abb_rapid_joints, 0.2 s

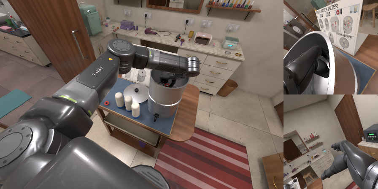R joints 12 50 70 139 -98 91 -104, 283 -369 1372, 75 60 -30, 67 -67 32, 96, tips 15 -12 123, 21 106 124, 4 106 125, -13 107 122, -28 104 102. L joints 93 14 -107 71 67 -98 128, 571 171 1004, 3 -1 -100, -34 -94 0, 26, tips 15 -25 125, 24 -67 125, 7 -66 125, -10 -43 56, -22 -42 51. Torso joints 379. Base. Head 30 48. Camera 60 71 1472, 58 32 -75, 50 -87 2
T_ROB_R: MoveAbsJ [12.4,49.9,70.4,139.0,-98.3,91.1,-104.2], vmax, fine, tool0;
T_ROB_R: g_MoveTo 96.0;
T_ROB_R: Set_thumb [15.0,-12.1,123.1];
T_ROB_R: Set_index [21.1,105.7,124.2];
T_ROB_R: Set_middle [4.0,106.4,125.3];
T_ROB_R: Set_ring [-12.5,106.7,121.6];
T_ROB_R: Set_little [-28.1,104.4,102.2];
T_ROB_L: MoveAbsJ [92.9,14.3,-107.0,71.4,66.8,-97.9,128.0], vmax, fine, tool0;
T_ROB_L: g_MoveTo 25.8;
T_ROB_L: Set_thumb [15.3,-25.4,124.5];
T_ROB_L: Set_index [23.6,-66.7,125.3];
T_ROB_L: Set_middle [6.7,-65.7,125.5];
T_ROB_L: Set_ring [-10.4,-42.7,55.8];
T_ROB_L: Set_little [-22.0,-42.0,50.6];
Set_torso [379.5];
Set_base [0.0,0.0,0.0];
Set_head [29.9,48.1];

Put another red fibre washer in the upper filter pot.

T_ROB_R: MoveAbsJ [12.5,50.0,70.4,139.0,-98.3,91.1,-104.1], vmax, fine, tool0;
T_ROB_R: Set_thumb [14.9,-12.0,123.1];
T_ROB_R: Set_index [21.1,105.6,124.2];
T_ROB_R: Set_ring [-12.6,106.7,121.6];
T_ROB_L: MoveAbsJ [91.8,14.2,-107.2,71.1,66.0,-97.1,128.4], vmax, fine, tool0;
T_ROB_L: g_MoveTo 11.3;
T_ROB_L: Set_thumb [16.3,-35.4,122.5];
T_ROB_L: Set_index [23.3,-62.7,124.4];
T_ROB_L: Set_middle [5.7,-60.7,124.5];
T_ROB_L: Set_ring [-10.5,-42.2,56.1];
T_ROB_L: Set_little [-21.3,-41.4,51.0];
Set_base [-0.2,-0.1,0.0];
